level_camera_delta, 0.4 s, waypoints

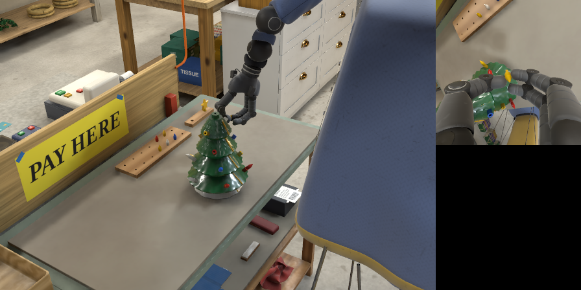R 12 891 1526, -37 92 -10, 82 37 44, 4, tips 0 -14 158, 15 13 160, -15 10 159. Base. Camera 1070, -2 54 84, 100 3 0

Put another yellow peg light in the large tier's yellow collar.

R571496435526450513498t500500500i500498499m500500500 B500500500
